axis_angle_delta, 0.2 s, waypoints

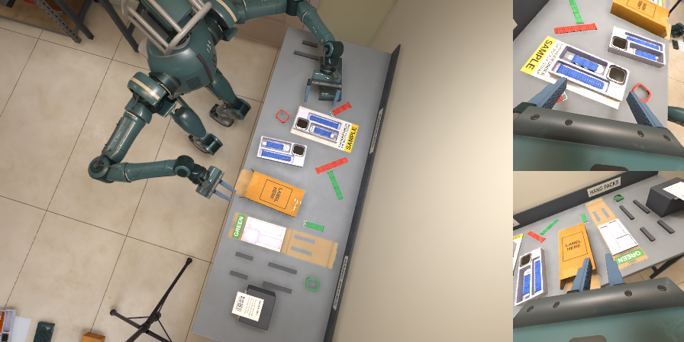R 516 -330 156, 83 11 -55, 14 -99 1, 26. L 571 215 103, 33 -63 -70, -88 -47 1, 110. Base. Camera 662 -358 1243, -11 15 -98, 80 60 0

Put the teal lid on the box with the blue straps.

right position: 0.0 0.0 0.0
left position: -1.2 5.3 -0.5; rotation: -0.80 -0.27 0.53 1.9
base: 0.0 0.0 0.0
